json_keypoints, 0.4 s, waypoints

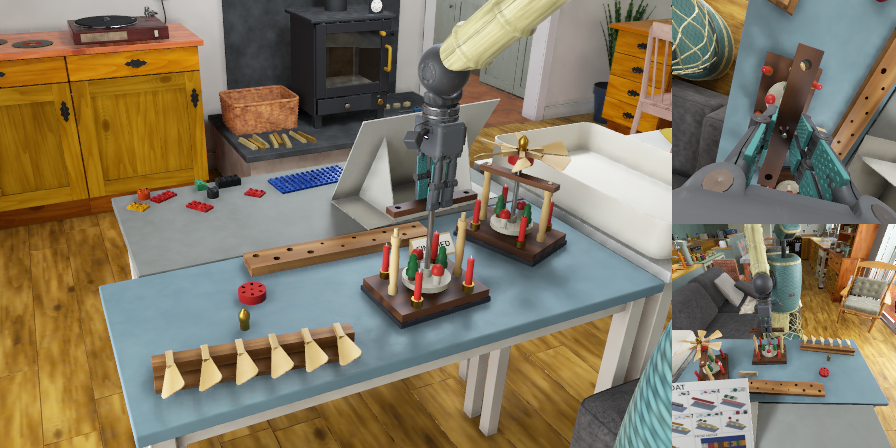R 650 -402 217, 0 -1 -100, 91 -42 0, 26. Base. Camera 126 570 705, 55 -71 -45, -79 -62 1
{"arm": {"points": [650.4, -400.8, 337.2, 629.5, -392.1, 217.2, 670.9, -411.3, 217.3]}, "base": [0.0, 0.0, 0.000]}

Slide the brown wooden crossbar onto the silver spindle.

{"arm": {"points": [650.6, -400.8, 328.8, 641.3, -397.4, 208.7, 659.6, -405.9, 208.8]}}
